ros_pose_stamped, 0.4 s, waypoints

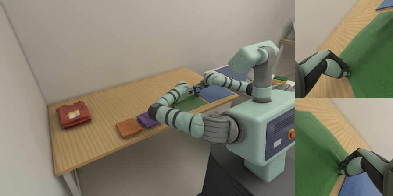R 618 -158 803, 1 0 -100, 100 1 1, 0, tips 13 31 105, 18 42 105, 2 41 105. L 617 57 804, 1 0 -100, -100 0 -1, 0, tips 13 -30 105, 18 -42 105, 3 -40 105. Base. Camera -200 691 1523, 74 -38 -55, -48 -88 -4
right_pose: {position: {x: 0.6183, y: -0.1582, z: 0.8030}, orientation: {x: 0.704, y: 0.710, z: 0.003, w: 0.003}}
right_gripper: {position: 0.0000}
right_thumb: {thumb_x: 0.0134, thumb_y: 0.0308, thumb_z: 0.1050}
right_index: {index_x: 0.0179, index_y: 0.0420, index_z: 0.1055}
right_middle: {middle_x: 0.0023, middle_y: 0.0412, middle_z: 0.1047}
left_pose: {position: {x: 0.6169, y: 0.0566, z: 0.8040}, orientation: {x: -0.708, y: 0.706, z: -0.003, w: 0.002}}
left_gripper: {position: 0.0000}
left_thumb: {thumb_x: 0.0131, thumb_y: -0.0304, thumb_z: 0.1053}
left_index: {index_x: 0.0183, index_y: -0.0419, index_z: 0.1054}
left_middle: {middle_x: 0.0031, middle_y: -0.0402, middle_z: 0.1049}
base: {forward: 0.0000, left: 0.0000, turn_left: 0.000}

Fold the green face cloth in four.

right_pose: {position: {x: 0.6145, y: -0.1596, z: 0.8404}, orientation: {x: 0.704, y: 0.710, z: -0.007, w: -0.007}}
right_thumb: {thumb_x: 0.0179, thumb_y: 0.0662, thumb_z: 0.0853}
right_index: {index_x: 0.0151, index_y: 0.0187, index_z: 0.0927}
right_middle: {middle_x: 0.0047, middle_y: 0.0305, middle_z: 0.0983}
left_pose: {position: {x: 0.6139, y: 0.0559, z: 0.8405}, orientation: {x: -0.711, y: 0.703, z: 0.008, w: -0.011}}
left_thumb: {thumb_x: 0.0180, thumb_y: -0.0677, thumb_z: 0.0845}
left_index: {index_x: 0.0147, index_y: -0.0176, index_z: 0.0917}
left_middle: {middle_x: 0.0046, middle_y: -0.0295, middle_z: 0.0978}
base: {forward: 0.0000, left: 0.0001, turn_left: 0.000}
